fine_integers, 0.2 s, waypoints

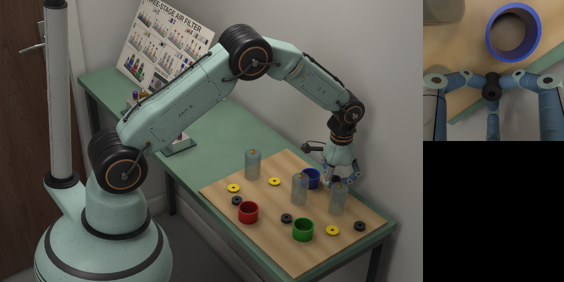R 549 -142 882, 0 0 -100, 94 34 0, 20, tips 0 -20 132, 15 8 132, -16 8 132. Base. Camera -465 -1045 1991, 45 67 -59, 83 -56 -1
54948,-14162,88204,-17981,-25710,-6,2034,0,-1961,13183,1502,820,13209,-1567,841,13204,0,0,0

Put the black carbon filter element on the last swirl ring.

54542,-13325,91797,-18001,-25703,-8,552,0,-1647,13004,888,507,12863,-1015,574,12848,40,-39,0
